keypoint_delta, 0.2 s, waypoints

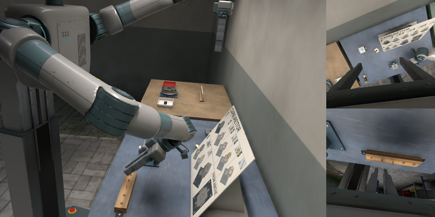R -87 586 848, -70 71 6, -9 0 -100, 17. L 236 159 1096, 0 100 0, -29 0 -96, 128. Base. Camera 660, 2 37 93, 100 -6 0

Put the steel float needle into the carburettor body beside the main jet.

R499517500501501494502501504 L500500500 B500500500
